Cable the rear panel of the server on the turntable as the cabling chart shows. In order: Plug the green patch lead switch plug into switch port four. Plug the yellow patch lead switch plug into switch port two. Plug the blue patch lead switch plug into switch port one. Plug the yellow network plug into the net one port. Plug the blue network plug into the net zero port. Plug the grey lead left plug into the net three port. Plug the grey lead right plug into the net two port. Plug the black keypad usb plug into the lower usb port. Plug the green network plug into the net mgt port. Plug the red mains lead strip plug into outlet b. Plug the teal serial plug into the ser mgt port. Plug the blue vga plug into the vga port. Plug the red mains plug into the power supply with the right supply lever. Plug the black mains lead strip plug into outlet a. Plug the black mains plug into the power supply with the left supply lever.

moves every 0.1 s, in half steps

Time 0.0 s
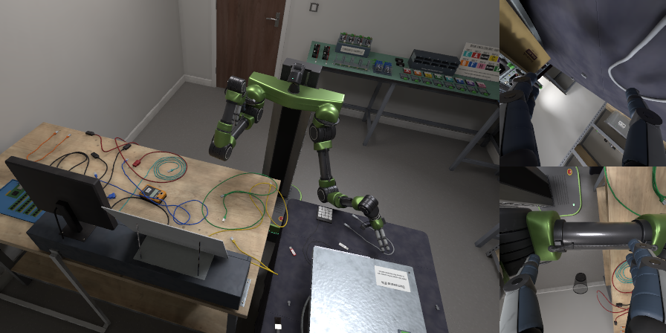C545 R506735587500600500466500406126t500425646i512574647m488574647e484756538 L699811438537554424548559565126t500575645i512426647m488426647e648826532

R498500502 L498498502
R498496502 L498494502
R498488502e500490500 L498484502e500486498
R500474504e500476500 L500470502e500472500
R500458504e500460500 L500456502e500456500
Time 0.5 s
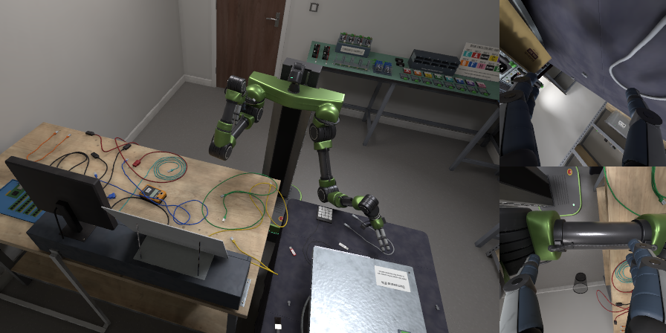C545 R506734587500600500466500406126t500425646i512574647m488574647e484755538 L699810438537554424548559565126t500575645i512426647m488426647e648825531

R500444504e500446500 L500442502e500446498
R499430504e500434500 L498430502e501438494
R498432502e500436500 L498430502e501438494
R498436502e500440500 L498434502e500440496
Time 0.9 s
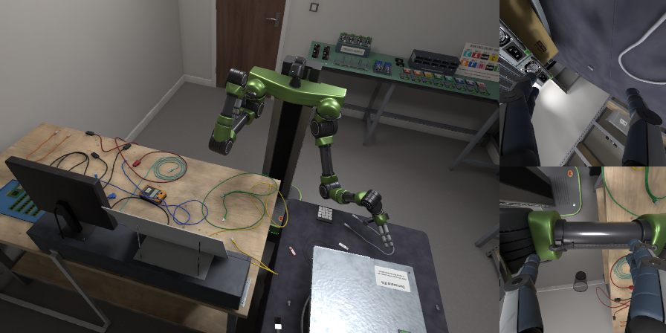C545 R506723587500600500466500406126t500425646i512574647m488574647e484745538 L699800438537554424548559565126t500575645i512426647m488426647e648816531

R498440502e500444500 L500438502e500442498
R498442502e500444500 L500438502e500442498
R499444504e500448500 L500442502e500444500
R500444504e500448500 L498442502e498444500
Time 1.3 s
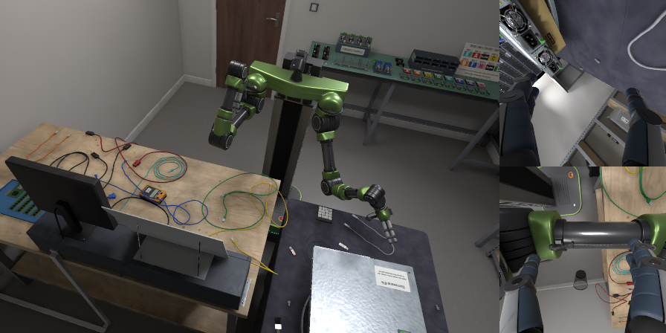C545 R506714587500600500466500406126t500425646i512574647m488574647e484736538 L699791438537554424548559565126t500575645i512426647m488426647e648807531

R500444504e502448500 L498444502e498444500
R500444504e502448500 L498442502e498444500
R498444502e500448500 L498442502e500442500
R498444502e500448500 L500440502e500442500
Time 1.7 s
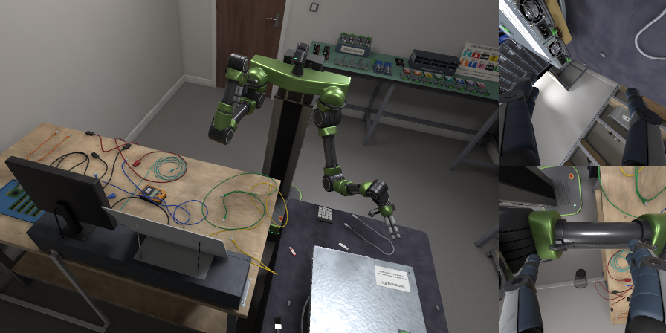C545 R506705587500600500466500406126t500425646i512574647m488574647e484727537 L699782438537554424548559565126t500575645i512426647m488426647e648798531

R498444502e500448500 L500440502e500442500
R499442504e500446500 L500440502e500442500
R499448504e500450500 L498446502e498444502
R499456504e500460500 L499456504e497450506
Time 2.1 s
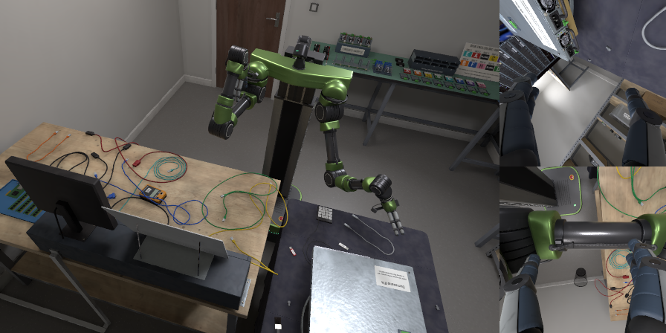C545 R506697587500600500466500406126t500425646i512574647m488574647e484718538 L699773438537554424548559565126t500575645i512426647m488426647e648789531

R499472504 L499470504e497466504
hold
hold
hold
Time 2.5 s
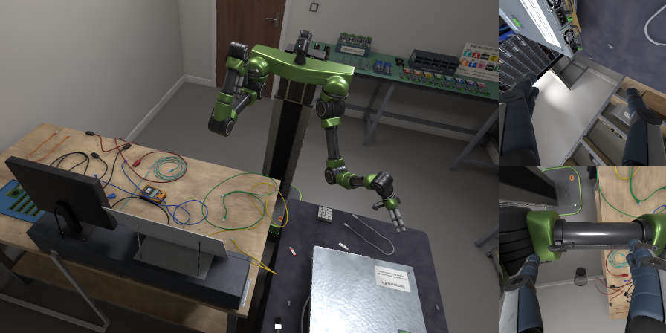C545 R506693587500600500466500406126t500425646i512574647m488574647e484715538 L699770438537554424548559565126t500575645i512426647m488426647e648785532

R498492502t500501500i500499500m500499500 Lt500499500i500501500m500501500
R496468502t500509500i500491500m500491500 L496496500t500491500i500509500m500509500
R488442503502500500500t500512500i500488500m500488500 L492498501498500500500t500488500i500512500m500512500
R468432504518498500500t500511499i500489499m500489499 L479500496495498505500t500489500i500511500m500511500
